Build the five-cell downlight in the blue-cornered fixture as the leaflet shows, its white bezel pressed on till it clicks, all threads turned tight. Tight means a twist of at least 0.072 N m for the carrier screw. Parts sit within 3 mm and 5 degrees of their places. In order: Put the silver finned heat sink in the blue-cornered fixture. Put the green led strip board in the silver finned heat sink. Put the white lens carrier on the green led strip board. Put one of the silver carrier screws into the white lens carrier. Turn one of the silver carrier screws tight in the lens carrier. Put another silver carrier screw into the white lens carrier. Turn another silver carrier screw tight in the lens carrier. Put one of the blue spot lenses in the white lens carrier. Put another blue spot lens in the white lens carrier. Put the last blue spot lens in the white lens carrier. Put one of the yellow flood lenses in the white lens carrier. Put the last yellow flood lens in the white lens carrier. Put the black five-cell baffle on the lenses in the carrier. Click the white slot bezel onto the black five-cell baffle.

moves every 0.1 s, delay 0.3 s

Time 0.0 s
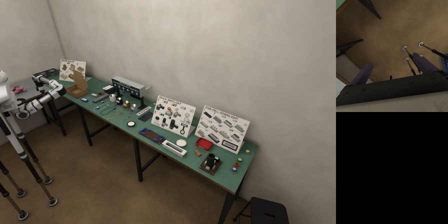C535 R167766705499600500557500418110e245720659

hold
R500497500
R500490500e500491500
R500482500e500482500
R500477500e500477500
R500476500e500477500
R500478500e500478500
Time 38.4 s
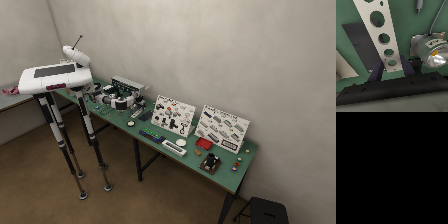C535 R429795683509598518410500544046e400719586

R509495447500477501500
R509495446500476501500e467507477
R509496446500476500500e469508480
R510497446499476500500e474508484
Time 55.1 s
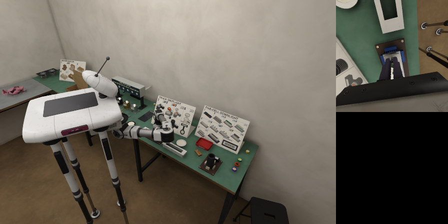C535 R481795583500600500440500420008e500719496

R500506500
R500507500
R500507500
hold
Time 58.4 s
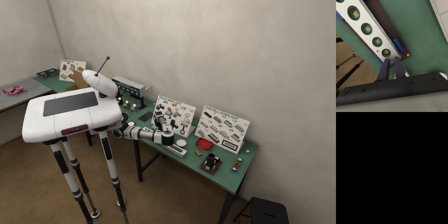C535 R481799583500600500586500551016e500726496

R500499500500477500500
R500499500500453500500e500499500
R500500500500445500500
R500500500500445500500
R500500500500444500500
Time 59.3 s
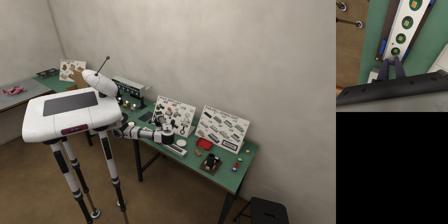C535 R481799583500600500487500599016e500724496

R500501500499444500500
R500501500499444500500
R500500500500445501500
R500500500500445501500
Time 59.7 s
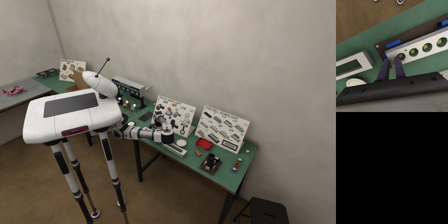C535 R481799583500600500417500556016e500722496

R500500500500444500500
R500500500500444500500
R500500500500444501500e500501500
R500500500500444501500
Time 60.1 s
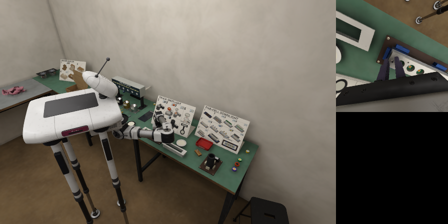C535 R481799583500600500403500477016e500721497

R500500500500444500500
R500500500500444500500
R500500501500445500500
R500500500500445500500
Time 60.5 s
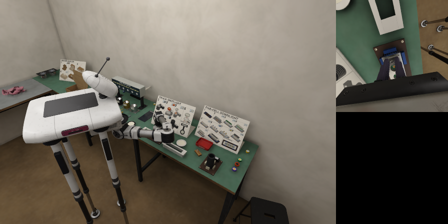C535 R481799583500600500452500412016e500721497

R500500500500444500500
R500500500499444501500e501502500
R500500500499444501500
R501500500500444500500
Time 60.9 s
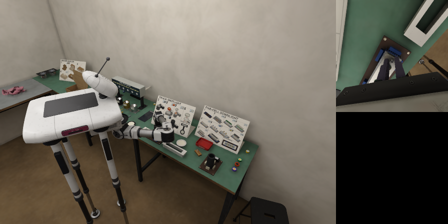C535 R481799583500600500533500405016e500720497

R500500500500444500500
R500500500500445500500
R500500500500448500484
R500500499500467500500
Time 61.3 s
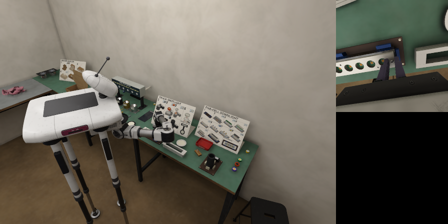C535 R481799583500600500592500461016e500720497

hold
R500500500
R500500500500504500500
R500500500500523500500
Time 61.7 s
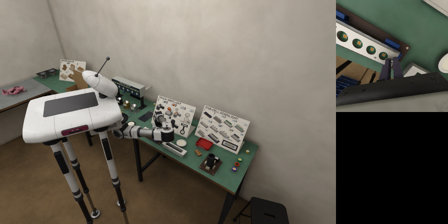C535 R481799583500600500600500510008e500719497

R500500500500544500500e500503501
R500500500500554500500
R500500500500555500500
R500500500500555500500
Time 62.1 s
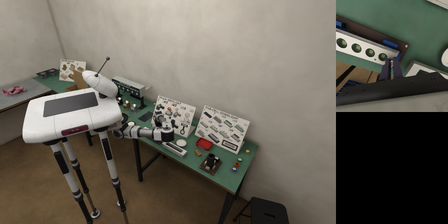C535 R481799583500600500597500476008e500719497

R500500500500556500500
R500500500500556500500e500503500
R500500500500556499500
R501500500500556499500
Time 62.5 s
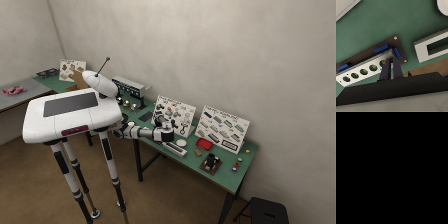C535 R481799583500600500548500412008e500720497

R500500500500556500500
R500500500500556500500e500503499
R500500500500555499500
R500500500500555499500
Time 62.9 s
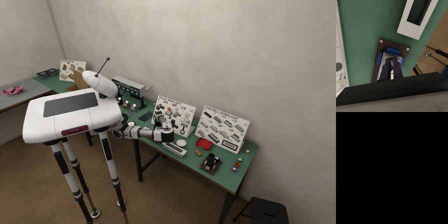C535 R481799583500600500467500406008e500720497

R500500500500556500500e500503499
R500500500500556500500
R500500500500556499500
R500500500500556499500e501504498
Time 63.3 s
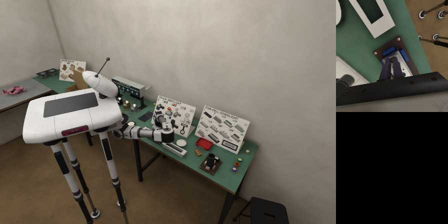C535 R481799583500600500408500461008e500721497

R500500500500556499500
R500499500500556500500
R500499500500555500500
R500499500500555499500
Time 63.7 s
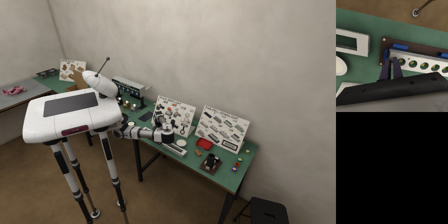C535 R481799583500600500409500542008e500723497

R500499500500556499500
R500499500500556499500
R500499500500556500500
R500499500500556500500
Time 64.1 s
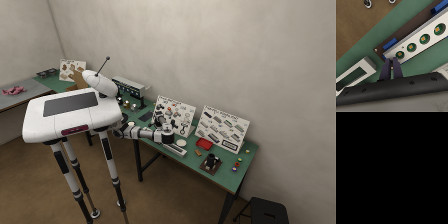C535 R481799583500600500470500595008e500723496

R500499500500556499500e500505500
R500499500500555499500
R500499500500552500510
R500499500500533500508
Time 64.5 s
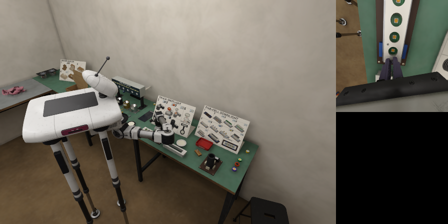C535 R481799583500600500551500586008e500725496

hold
hold
R500500500500500500500
hold
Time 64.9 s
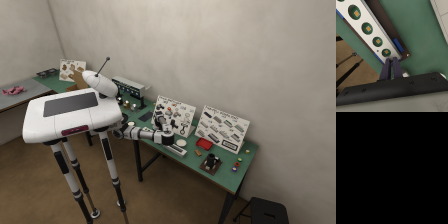C535 R481799583500600500586500552014e500726496

hold
hold
R500500500500477500500
R500500500500454500500
R500500500500445500500
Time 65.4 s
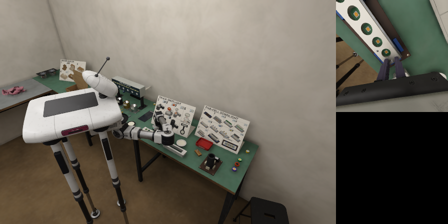C535 R481799583500600500586500551016e500726496

R500499500500444501500
R500500500500444501500
R500500500500444500500
R499500500500444500500e500501500
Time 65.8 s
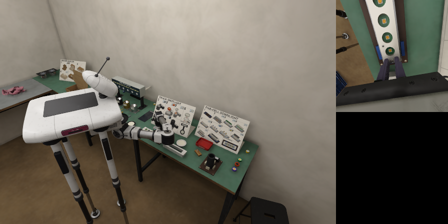C535 R481799583500600500538500593016e500724496

R499500500500444500500
R500500500500444501500
R500500500500445501500
R500500500500445500500
